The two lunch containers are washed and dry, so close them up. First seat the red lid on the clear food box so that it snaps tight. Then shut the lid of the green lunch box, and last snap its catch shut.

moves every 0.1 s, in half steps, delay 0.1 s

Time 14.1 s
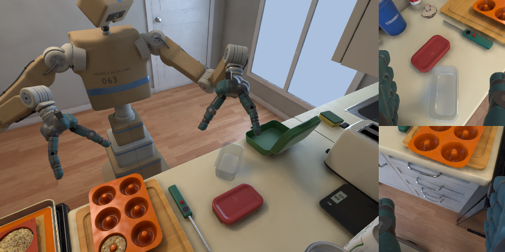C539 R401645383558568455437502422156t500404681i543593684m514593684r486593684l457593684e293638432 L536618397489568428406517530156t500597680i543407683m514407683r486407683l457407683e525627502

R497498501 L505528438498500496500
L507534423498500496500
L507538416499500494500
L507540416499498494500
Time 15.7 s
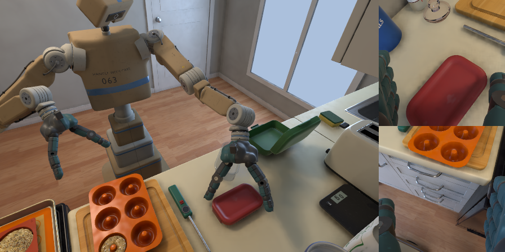C539 R401645383558568455437502422156t500404681i543593684m514593684r486593684l457593684e292638432 L541651348493566426407524529156t500597680i543407683m514407683r486407683l457407683e503610470

hold
hold
L499508512
L503520514
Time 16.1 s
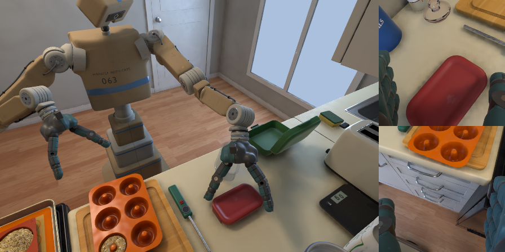C539 R401645383558568455437502422156t500404681i543593684m514593684r486593684l457593684e292638432 L541652348494566426407524529156t500597680i543407683m514407683r486407683l457407683e503609470

L500522514500496500500
L497514512500490500500
L493506510501486503500
L493498507499480504500
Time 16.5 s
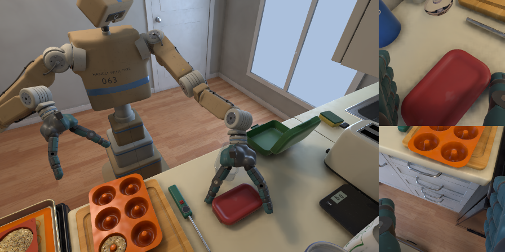C539 R401645383558569455437502422156t500404681i543593684m514593684r486593684l457593684e292638432 L541656349498567426405523523156t500597680i543407683m514407683r486407683l457407683e502615471

L492496504501476503500
L491498503502476501500
L489494502502474501500
L489496502502472501500
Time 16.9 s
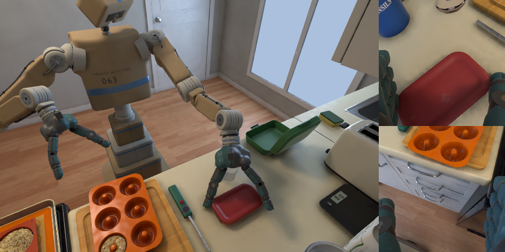C539 R401645383558569455437502422156t500404681i543593684m514593684r486593684l457593684e292638432 L540657349511568428402521505156t500597680i543407683m514407683r486407683l457407683e498623472

L490494501503472499500
L490496501504472501500
L490494501504472501500
L490496501503474499500
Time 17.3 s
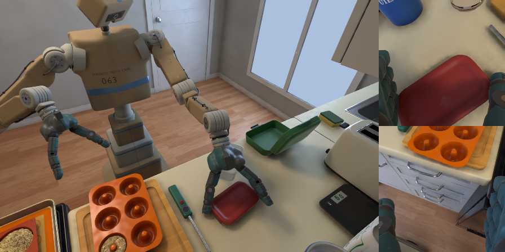C539 R401645383558569455437502422156t500404681i543593684m514593684r486593684l457593684e292638432 L538657348526571434403521484156t500597680i543407683m514407683r486407683l457407683e492623469

L492494502502480501500
L493496503502486501500
L498496506501500498500
L498496506501512498500
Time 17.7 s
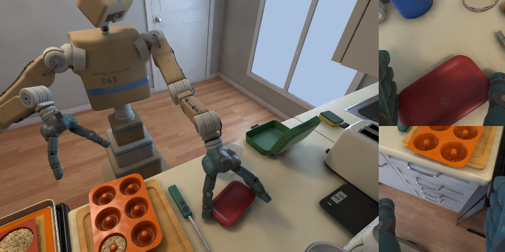C539 R401645383558568455437502422156t500404681i543593684m514593684r486593684l457593684e293638432 L537657347532572438405521476156t500597680i543407683m514407683r486407683l457407683e489622467

L503496507498522499500
L501496506498528499500t500497500i500503500m500503500r500503500l500503500
L502498508498528499500t500491500i500509500m500509500r500509500l500509500
L499496509498524499500t500488500i500512500m500512500r500512500l500512500
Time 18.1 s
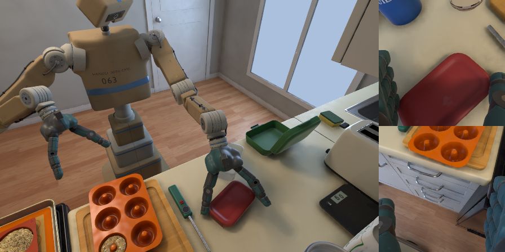C539 R401645383558568455437502422156t500404681i543593684m514593684r486593684l457593684e293638432 L537656347521571432403522493156t500594681i543410684m514410684r486410684l457410684e493623469

L499498509498522499500t500489500i500511500m500511500r500511500l500511500
L497496508498522499500t500490500i500511500m500511500r500511500l500511500
L499496509498522499500t500492500i500511500m500511500r500511500l500502500
L499498509498522499500t500503500i500511500m500511500r500511500l500497500
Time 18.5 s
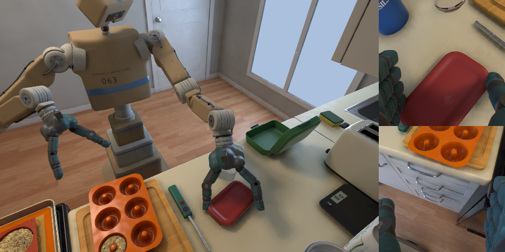C539 R401645383558568455437502422156t500404681i543593684m514593684r486593684l457593684e292638432 L537657348510570429403523510139t500586680i543422683m514422683r486422683l457421683e497622471

L497498508498522499500t500491503i500502501m500502501r500502501l500501501
L497498508498522499500t500480505i500505502m500505502r500505502l500503502
L498500511498522499500t500469506i500507502m500507502r500507502l500505502
L498500511498520499500t500472505l500508502
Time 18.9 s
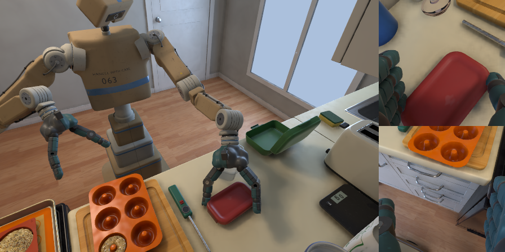C539 R401645383558568455437502422156t500404681i543593684m514593684r486593684l457593684e292638432 L536656348498568427406524526137t500584681i543421684m514421684r486421684l457421684e500618471

L498502511499518497500t500475504i500510502m500510502r500510502l500510502
L498502511501514498500
L498502511501508498500l500511502
L498502511
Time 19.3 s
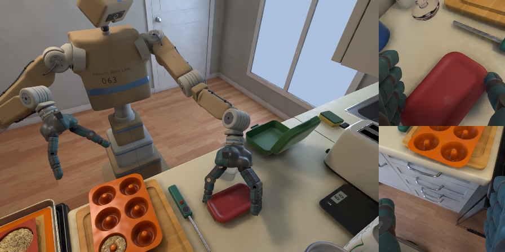C539 R401645383558568455437502422156t500404681i543593684m514593684r486593684l457593684e293638432 L536656348491568427409525535136t500583681i543421684m514421684r486421684l457421684e501612469

hold
hold
L496482509499492497500
L497462508499486497500
L496446507498482499500
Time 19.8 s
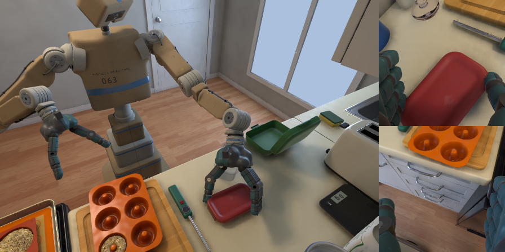C539 R401645383558569455437502422156t500404681i543593684m514593684r486593684l457593684e292638432 L536654349494568427408525531136t500583681i543421684m514421684r486421684l457421684e501616471

L496442507500480500500
L496442509500474500500
L499438512497468501500
L502442526497466501500
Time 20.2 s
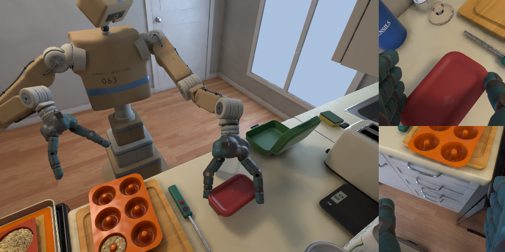C539 R401645383558568455437502422156t500404681i543593684m514593684r486593684l457593684e292638432 L536643350507568427404525514136t500583681i543421684m514421684r486421684l457421684e499620471

L503450538500468500500
L503464535500476500500
L502476526500484500500
L503488514500492500500
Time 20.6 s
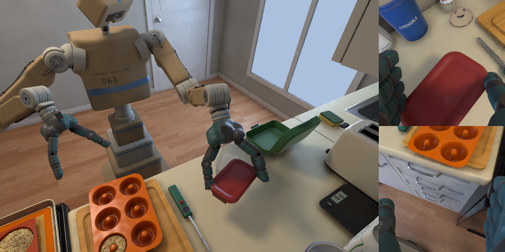C539 R401645383558568455437502422156t500404681i543593684m514593684r486593684l457593684e292638432 L537634356523568430404526494136t500583681i543421684m514421684r486421684l457421684e498625472

hold
L501498506
hold
hold
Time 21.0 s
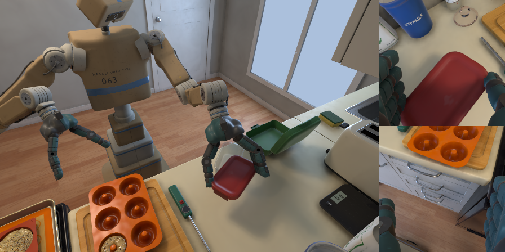C539 R401645383558568455437502422156t500404681i543593684m514593684r486593684l457593684e293638432 L537633357524568431404526492136t500583681i543421684m514421684r486421684l457421684e498625473

hold
hold
L501496527503494499500
L504496553504486498500
L504500577504482498500
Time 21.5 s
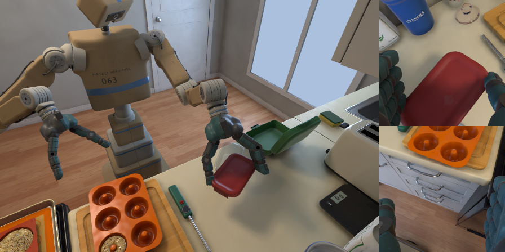C539 R401645383558569455437502422156t500404681i543593684m514593684r486593684l457593684e292638432 L537633362528569433404527487136t500583681i543421684m514421684r486421684l457421684e497629474

L503502593507478497500
L506502600509476497500
L506502593508476498500
L504512570506482499500
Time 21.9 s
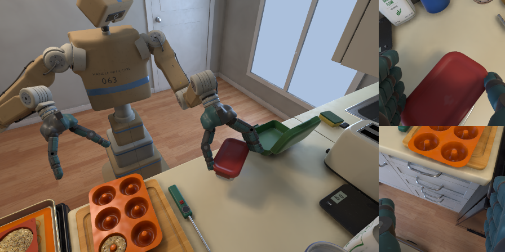C539 R401645383558568455437502422156t500404681i543593684m514593684r486593684l457593684e292638432 L538634382540571442409530473136t500583681i543421684m514421684r486421684l457421684e496640481

L502522544506488499500
L502530523
L502530511
L502524511
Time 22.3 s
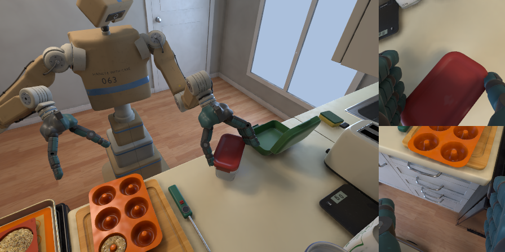C539 R401645383558569455437502422156t500404681i543593684m514593684r486593684l457593684e293638432 L538640388544572446410531469136t500583681i543421684m514421684r486421684l457421684e494645484

L504512512
L504506512498500499500
L502502511494500498500
L501502510489500498500
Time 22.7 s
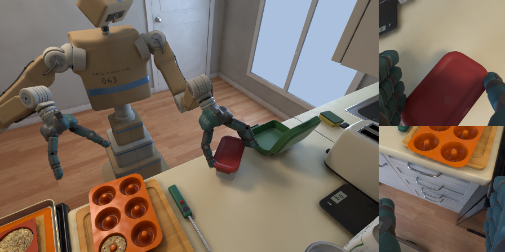C539 R401645383558568455437502422156t500404681i543593684m514593684r486593684l457593684e293638432 L539642390544571445411532469136t500583681i543421684m514421684r486421684l457421684e494648487

L502502508488500497500
L500502507489500495500
L500502507492500494500
L501502506493500493500
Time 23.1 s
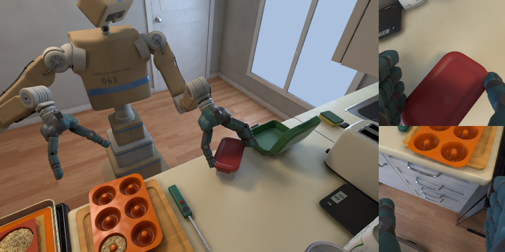C539 R401645383558569455437502422156t500404681i543593684m514593684r486593684l457593684e293638432 L539643391547564439412532466136t500583681i543421684m514421684r486421684l457421684e492654491

L503502502496500492500
L506500502496500495500
L507498500498500499500
L507498500502500504500
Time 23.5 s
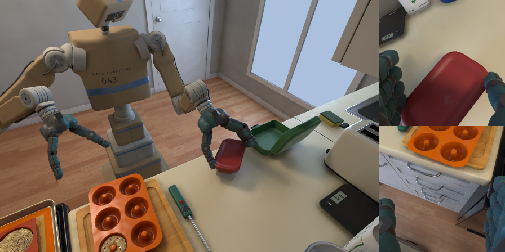C539 R401645383558568455437502422156t500404681i543593684m514593684r486593684l457593684e293638432 L540644390549561438413534465136t500583681i543421684m514421684r486421684l457421684e490656493

L506500502502500508500
L506504502503500509500
L504504501505500511500
L503502499505500511500
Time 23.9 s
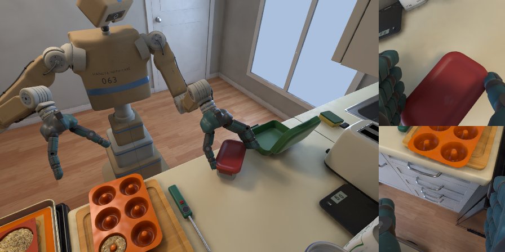C539 R401645383558568455437502422156t500404681i543593684m514593684r486593684l457593684e293638432 L541645390545566440411529466136t500583681i543421684m514421684r486421684l457421684e494653492

L503504502503500509500
L502510504
L501514503
L501522503
